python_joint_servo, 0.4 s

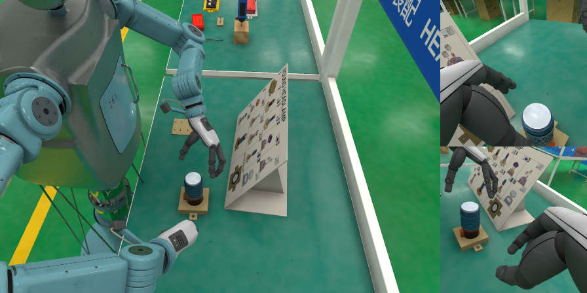R joints 29 97 -58 120 133 -32 -37, 301 -308 182, -27 40 -88, 83 56 0, 12, tips 16 28 124, 15 66 125, 6 43 74. L joints 55 25 -81 119 33 -61 74, 336 -77 160, -25 -40 -88, -88 48 3, 96, tips 15 8 123, 24 -101 126, 7 -104 125. Torso joints 379. Base. Camera 414 -670 904, -2 67 -75, 100 4 1
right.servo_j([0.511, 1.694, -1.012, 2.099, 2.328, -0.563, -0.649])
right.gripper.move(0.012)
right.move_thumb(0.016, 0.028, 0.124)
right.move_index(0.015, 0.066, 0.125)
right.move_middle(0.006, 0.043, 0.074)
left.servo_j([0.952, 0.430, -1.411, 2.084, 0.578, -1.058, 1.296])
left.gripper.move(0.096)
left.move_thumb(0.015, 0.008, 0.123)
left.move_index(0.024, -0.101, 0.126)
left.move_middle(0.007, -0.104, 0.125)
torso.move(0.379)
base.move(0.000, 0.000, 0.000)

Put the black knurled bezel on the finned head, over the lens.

right.servo_j([0.510, 1.690, -1.013, 2.097, 2.325, -0.562, -0.648])
right.move_middle(0.007, 0.044, 0.074)
left.servo_j([0.964, 0.689, -1.361, 2.219, 0.604, -1.089, 1.324])
left.gripper.move(0.066)
left.move_thumb(0.015, -0.009, 0.125)
left.move_index(0.024, -0.093, 0.125)
left.move_middle(0.007, -0.092, 0.125)
torso.move(0.380)
